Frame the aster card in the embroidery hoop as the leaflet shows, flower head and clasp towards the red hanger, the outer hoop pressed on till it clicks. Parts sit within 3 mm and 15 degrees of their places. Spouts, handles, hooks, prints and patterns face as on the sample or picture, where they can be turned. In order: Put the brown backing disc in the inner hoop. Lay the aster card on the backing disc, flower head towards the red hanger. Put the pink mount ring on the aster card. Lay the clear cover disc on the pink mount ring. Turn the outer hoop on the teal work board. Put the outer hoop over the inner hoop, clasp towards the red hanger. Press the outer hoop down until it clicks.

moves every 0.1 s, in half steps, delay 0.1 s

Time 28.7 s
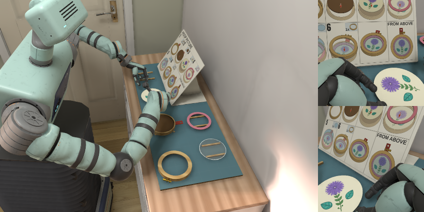C543 R501707487457572554584511553009t513524605i513555605m505537563e470686384 L482707518522573435410490458010t513477604i513445605m506463563e384663567

Le478598450
Le485600441
Le494602429
Le505600422
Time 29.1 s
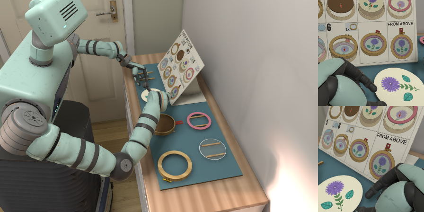C543 R501707487457572554584511553009t513524605i513555605m505537563e470686384 L482707518522573435410490458010t513477604i513445605m506463563e379685553

Le515594415
Le526586410
Le531570416
hold
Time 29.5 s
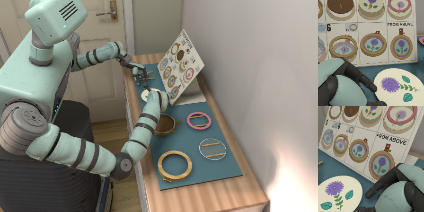C543 R501707487457572554584511553009t513524605i513555605m505537563e470686384 L482707518522572435410490458010t513477604i513445605m506463563e383703534

Le511512489
hold
hold
R498498500 L498498498
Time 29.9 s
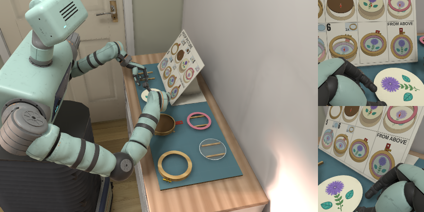C543 R501707487457572554584511553009t513524605i513555605m505537563e470686384 L482707518522573435410490458010t513477604i513445605m506463563e384705533

R496508502 L496510500
R492518503 L496520502
R492524503 L498524502
R496524504 L498522500
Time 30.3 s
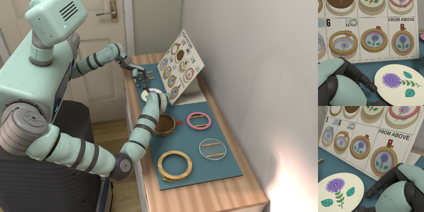C543 R500711488457572554584511553009t513524605i513555605m505537563e469688385 L482711518522573435410490458010t513477604i513445605m506463563e382705530

R496516504 L498518496
R496510502 L501510494
R494504503 L503502492
R491500507 L505498490
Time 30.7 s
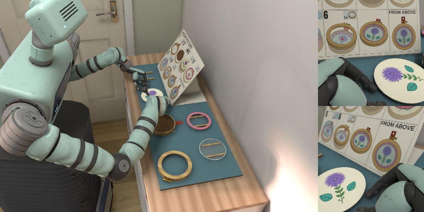C543 R499714489457573554584511553009t513524605i513555605m505537563e467689386 L482714517522573435410490458010t513477604i513445605m506463563e382707528

R493496507 L505496490
R494496505 L503496492
Ri500501500
hold
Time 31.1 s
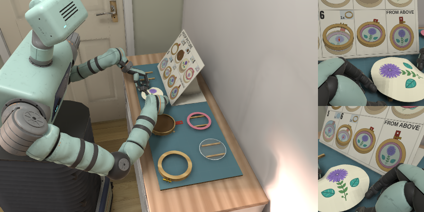C543 R498714491457572554584511553009t513524605i513555605m505537563e467689387 L483714516522573435410490458010t513477604i513445605m506463563e383707527

R498496500
hold
Li499499500
hold
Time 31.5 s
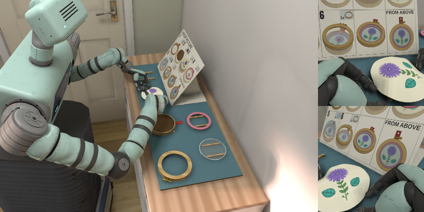C543 R498714491457572554584511553009t513524605i513555605m505537563e467689387 L483714516522573435410490458010t513477604i513445605m506463563e383707527

R498496498
R498496496
Ri501500500
hold
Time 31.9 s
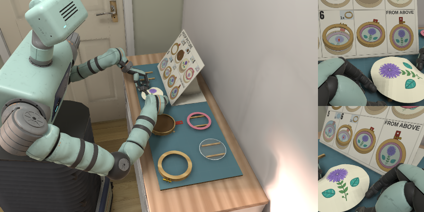C543 R498714491457572554584511553009t513524605i513555605m505537563e467689387 L483714516522573435410490458010t513477604i512445605m506463563e383707527

Ri500499500
hold
R498494500 L498496498i500499500
R498490500 L498492498
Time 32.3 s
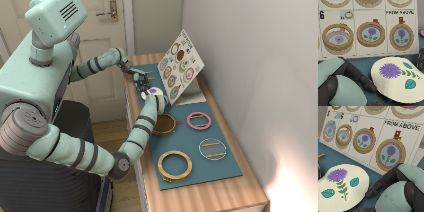C543 R498714491457572554584511553009t513524605i513555605m505537563e467689387 L483714516522573435410490458010t513477604i512445605m506463563e383707527

R498484496500502500500 L500484496500502500500e512500505
R497476492500504500500 L502474494500504500500
R495470486500510500500i500501500 L505470490500508500500
R492468473500516500500 L512468481500514500500
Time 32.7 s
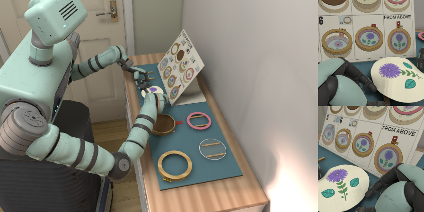C543 R498710489459573556586511549009t513524605i513555605m505537563e468689385 L484710515520573434408489461010t513477604i512444605m506463563e386706531

R491474461500524500500 L518474473500522500500
R492482455500530500500 L523482468500528500500
R490490453500532500500 L525490462500530500500i500501500e558498525
R488496451500534500500 L527494460500530498500
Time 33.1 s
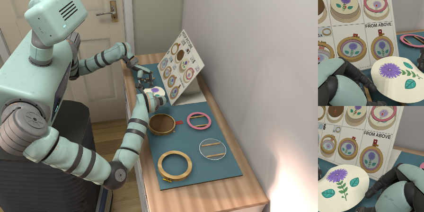C543 R497706481470573562594511533009t513524605i513555605m505537563e465692380 L488706509508573432403489477010t513477604i512444605m506463563e393704538

R488500451500534500500 L527496460500532498500
R488500453500534500500 L528498458500532500500
R490498455500534500500 L528496456500530500500
R490498457500534500500 L530496456500530500500
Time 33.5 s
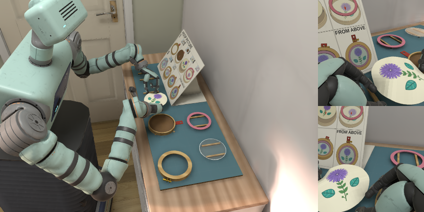C543 R495706470490572568599510504009t513524605i513555605m505537563e455701374 L494706499490573432401489503010t513477604i513445605m506463563e409703542

R489500459500534500500 L530496454500530500500e571500496
R489500459500536500500 L528496454500530498500i501499500
R491498459500536500500i500500499e461526509 L528498452500530498500
R491498461498534500500e463522511 L528498450500530500500
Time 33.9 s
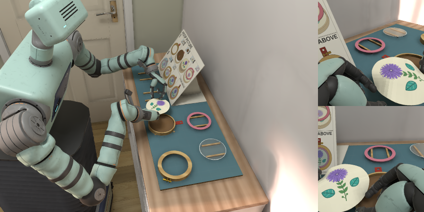C543 R494706461508572569597511478009t513524605i513555605m505537563e445708374 L501707489475573436404490527010t513477604i513445605m506463563e424702541

R491500463498534500500e458520517 L528496450500530500500
R493500463500536500500e456518520 L528496448500530500500i500500501m499500500
R493498465500534500500i500500501e460518523 L528498448500530500500i499500501
R495498469498532500500e466514523 L526498450500528498500
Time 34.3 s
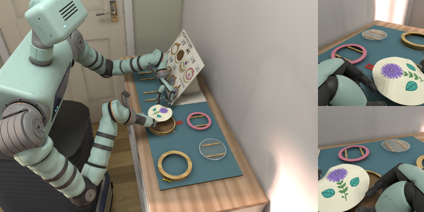C543 R493706453525572564588511454009t513524605i513555605m505537563e436712378 L507707478460572444413489548010t513477604i513444606m505463563e440700537

R496500476500528500500 L522496458500522498500i499500500
R497498484500518500500 L512496471500516500500
R497498490498510500500 L505496484500508500500i500500499
hold
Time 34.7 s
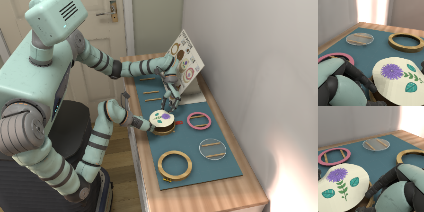C543 R493706449535573559580510441009t513524605i513555605m505537563e431714381 L510707472453572450420489559010t513477604i512445606m505463563e448698533

R498498500 L498496498
hold
hold
hold
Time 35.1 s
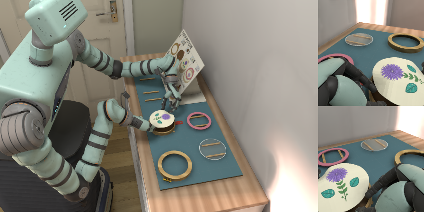C543 R493707449535573559580510441009t513524605i513555605m505537563e431714381 L510707472453573450420489559010t513477604i513445605m505463563e448698532

R498500502498500498500 L498500500498500498500
R498504504497500494500 L498504502495500494500
R498506504493500491500 L498508504491500489500
R496508502489500489500i499499500 L496510504489500489500
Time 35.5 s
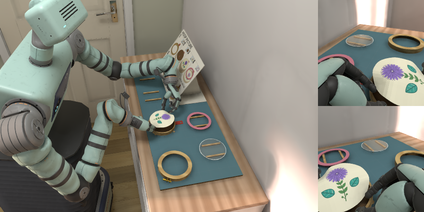C543 R493708449538573557580505440009t513524605i513555605m505537563e431714381 L511708472456572447420495559010t513477604i513445605m505463563e446700531

R496508502489500489500 L496512504489500489500
R496508502491500489500 L498510502491500489500
R496504500495500494500 L498506500495500494500
R498500498
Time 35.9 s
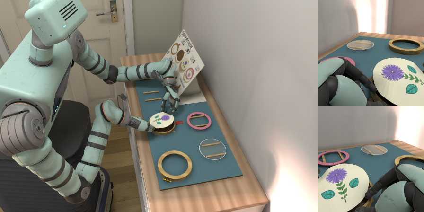C543 R493710450543574551580495440009t513524605i513555605m505537563e432713379 L510711473461571442420505559010t513477604i513445605m505463563e442703529

hold
R498498500 L498498500500502500500
R498498500i500501500 Li500499501
L498498498
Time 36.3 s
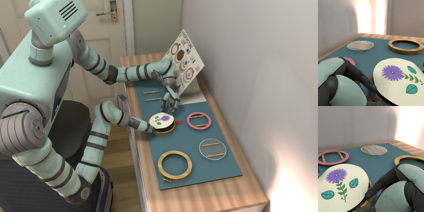C543 R493710450543574551580495440009t513524605i513555605m505537563e432713379 L510711473461571442420505560010t513477604i513445605m505463563e442703529

hold
hold
R498498498 L498498498
R496496496 L500498500
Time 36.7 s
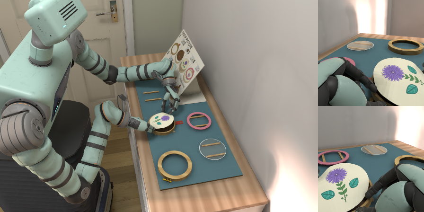C543 R493710449543574551580495440009t513524605i513555605m505537563e432713379 L510711473461571442420505560010t513477604i513445606m505463563e442703529

R497496494 L502498502i499499500
R495496494 L504496504
R493490491504500504500e500500496 L503488506506500504500
R493480487509500509500 L505478506509500509500
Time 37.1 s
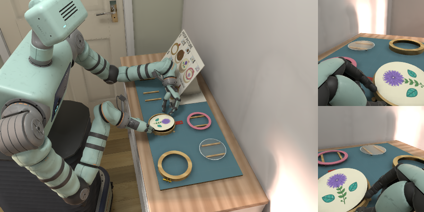C543 R492709448542574552580497440009t513524605i513555605m505537563e431714378 L511710474460572443420503560010t513477604i513444606m505463563e443702530

R495478488509500509500 L505476506511500511500
R495480492507500509500 L504478504509498509500
R496488496506500504500 L502486502506498504500i500501500
L500492500
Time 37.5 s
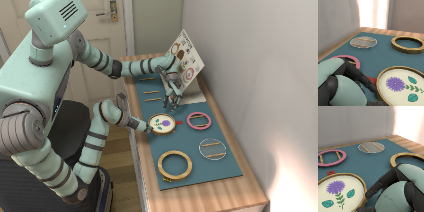C543 R491706447537573557580506440009t513524605i513555605m505537563e429714380 L513706476456572447420495559010t513477604i512444606m505463563e447698534

R498496498500500500500
hold
hold
Lt500502500i500496500
Lt499511502i499486502
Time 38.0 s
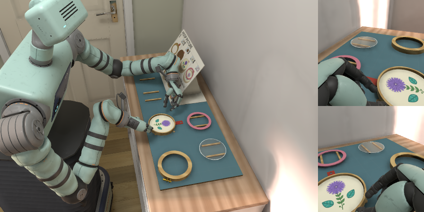C543 R491706447537573557580506440009t513524605i513555605m505537563e429714380 L513706476456572447420494559010t513477604i513445606m505463563e447698534

Lt499523501i499475500
Lt500527500i500471498
Lt501524497i501479496
hold
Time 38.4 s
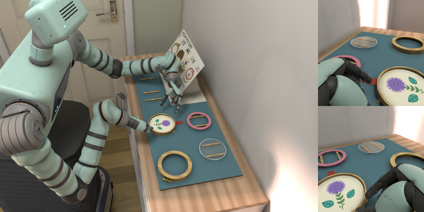C543 R491706447537573557580506440009t513524605i513555605m505537563e429714380 L513706476456572447420494559051t513503605i512415605m505463563e447698534

hold
Lt500503499
hold
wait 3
L498496498e507474531
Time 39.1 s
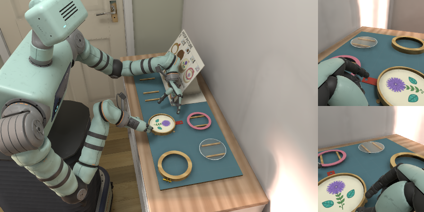C543 R491706447537573557580506440009t513524605i513555605m505537563e429714380 L513706476456572447420494559060t513510603i513411604m505463563e447698534

L498496498500502500500e509450559
Le513440561
Le513436555
Le514432547
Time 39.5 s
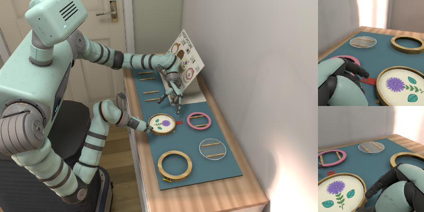C543 R491706447537573557580506440009t513524605i513555605m505537563e429715380 L513706476455573448420494560061t513511603i513411604m505463563e450685547

Le515438535
R498498498
hold
hold
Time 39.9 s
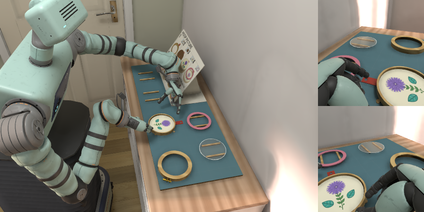C543 R491706447537573557580506440009t513524605i513555605m505537563e429714380 L513706476455572447420494560061t513511603i513411604m505463563e451677551

hold
hold
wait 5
R500496496500496500500 L500498496500494500500t500495501i500505501
R505496492502492500500 L505498492500488500500t500490499i500512497
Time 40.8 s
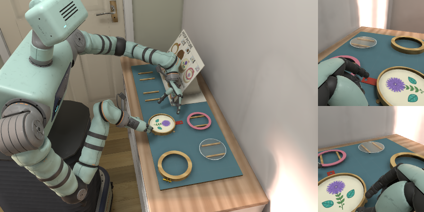C543 R491706447537573557580506441009t513524605i513555605m505537563e429714380 L513706476456572447420494560060t513510603i513411604m505463563e451677551

R509498489502486500500 L513498489502478498500t500486494i500517489
R511498485502480500500 L517500483502470498500t500486488i500514487
R514496481502476500500e533482439 L520500482502466496500t500489488i501510490
R516494481504474502500e538476435 L522500482502464496500t500489492i501510497
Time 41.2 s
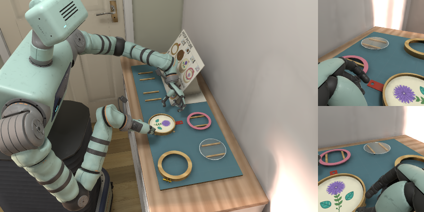C543 R493706444528573563588506453009t513524605i513555605m505537563e434712369 L517707472469574440409495541032t513492594i513431592m505463563e450678552

R516496481504474502500 L522500480502462498500t500490496i501510499
R516496481502474500500 L522500480502464498500t501490499i500505500
R516494479502474500500 L522500480502464496500t500496500i500505500
R516494481504474500500 L522500480502462496500t500499500
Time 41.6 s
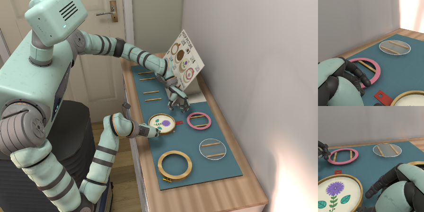C543 R497706440514572568596508472009t513524605i513555605m505537563e440706356 L523708468488575435401496514018t514482591i514440592m505463563e451680550

R516496481504474502500 L522500480502462496500
R516496481502474502500 L522500480502464496500t500499500
R516496481502476500500 L522500480502462498500t501497500
R515496483504476500500e522460456 L522500480502462498500t501496499i501505498m500500499
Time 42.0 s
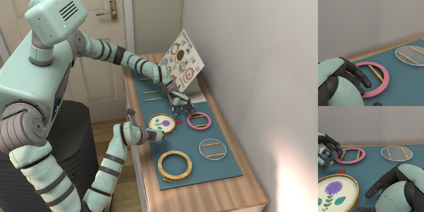C543 R500705436499571571599510491009t513524605i513555605m505537563e445699345 L529709464507576435401497486016t514481591i514442592m505463563e451688542

R515496483504476500500e521458460 L522500480502464496500t500498500i500501500m501500500
R515496483502476500500e519464467 L522500480502468496500t500497499i500503499
R509496487502482500500 L515498485502476498500t500499500i500498501
R505494492502490500500 L507498491502484498500
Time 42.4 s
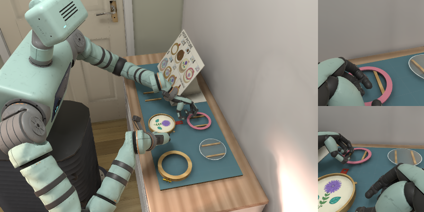C543 R503705433487569571599510508009t513524605i513555605m505537563e448691338 L534709460523577440407499463011t514478590i514445591m506463562e453695531

R502496498 L502496496500492498500m499500500
hold
hold
hold
hold
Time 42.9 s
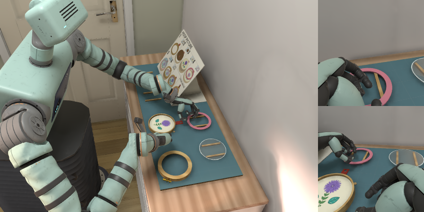C543 R504705433486569571599510510009t513524605i513555605m505537563e449691337 L535709459526576441408500460012t514478590i515443592m505463562e453696530

hold
L498498502
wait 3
L498504500
L498510500
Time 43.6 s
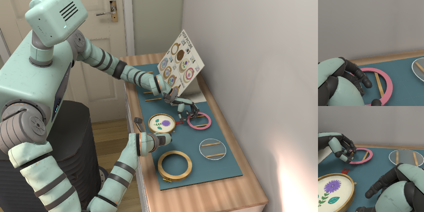C543 R504705433486569571599510510009t513524605i513555605m505537563e449691337 L535709460526576441408500460012t514478590i515443592m505463562e453696530

L500518500
L500522500
L500518500
L498514500
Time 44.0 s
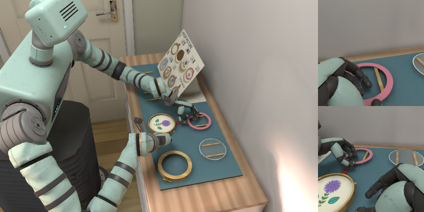C543 R504705433486569571599510510009t513524605i513555605m505537563e449691337 L535714460526576441408500460012t514478590i515443592m505463562e452698529

L498510500
L498504500
hold
hold
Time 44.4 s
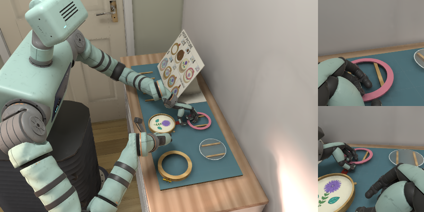C543 R504705433486569571599510510009t513524605i513555605m505537563e449691337 L535716460526576441408500460012t514478590i515443592m505463562e451698529

Lt501497500i500503500
Lt500495500i500505500
Li500505500
Lt500497500i500505500
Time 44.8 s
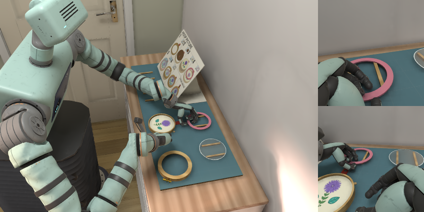C543 R504705433486569571599510510009t513524605i513555605m505537563e449691337 L535716460526576441408500460007t514474590i515447592m505463562e451698529

Li501506500
Li501506500
Lt500498500i501506500
Lt500498500i500506499
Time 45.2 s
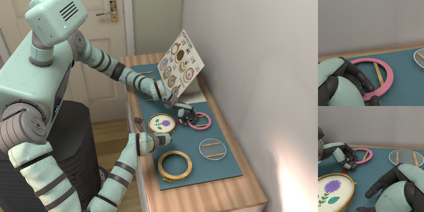C543 R504705433486569571599510510009t513524605i513555605m505537563e449691337 L535716460526576441408500460002t514473591i516453592m505463562e451698529

Lt500497500i500505499
Lt500499499i500502498
Lt501498498m500500498
Lm500500497
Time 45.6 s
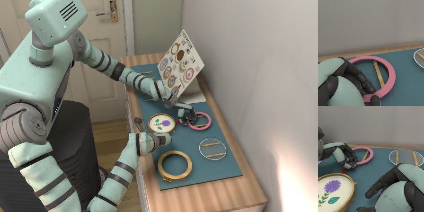C543 R504705433486569571599510510009t513524605i513555605m505537563e449691337 L535716460526576441408500460001t514472591i516454592m505463562e451698529

Lt501496499i501504499
Lm500500497
Lt500497499
hold
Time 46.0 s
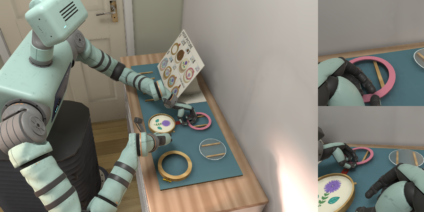C543 R504705433486569571599510510009t513524605i513555605m505537563e449691337 L535716460526576441408500460001t515472591i516455593m505463558e451698529

L498494500
L498488500
L498478500
L498470500
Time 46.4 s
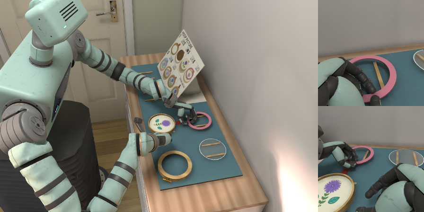C543 R504705433486569571599510510009t513524605i513555605m505537563e449691337 L535714460526576441408500460001t515472591i516455593m505463558e451698529

L488464499e511488507
L474464498500502500500e505490512
L454474496500508500500e489498515
L434484494500510500500e472506518
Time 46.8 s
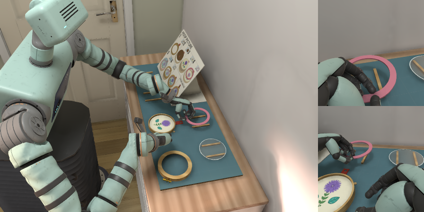C543 R504705433486569571599510510009t513524605i513555605m505537563e449691337 L531709459525576441408500461001t515472591i516455593m505463558e452696531

L420492493500512500500e464510521
L412498491500514500500e458510523
L410502490500514500500t500495498i500504498m500500499e456510522
L410502490500514502500m500500498e456508522
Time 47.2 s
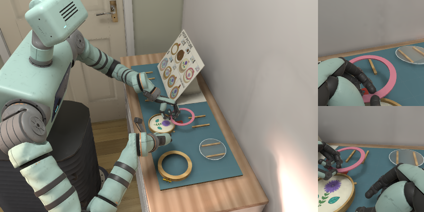C543 R504705433486569571599510510009t513524605i513555605m505537563e449691337 L511708457519576439404501471001t515472591i516455593m505463558e441699537

L416502491500512502500i501505497e460506519
L428500492500510500500t501494497m500500498
L446500493500508500500m500500498
L466500495500506502500
